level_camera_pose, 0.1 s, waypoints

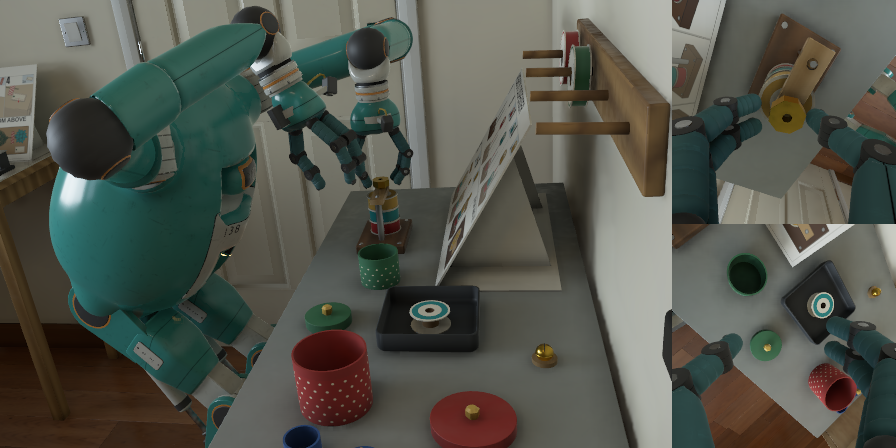R -40 314 965, 37 92 -10, 63 -33 -70, 71, tips 0 -45 145, 12 44 147, -12 43 147. L 35 404 1197, 1 100 -1, -98 0 -20, 38, tips 0 28 146, 12 -27 147, -12 -27 146. Base. Camera 1287, -5 38 93, 99 12 0
R490579491537592490563467430071t500500500i500500500m500500500 L509601549501600499402500480038t500500500i500500500m500500500 B500500500

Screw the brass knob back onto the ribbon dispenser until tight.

R490579491537593491564468430072 L509601549500600499420499439037i500499500
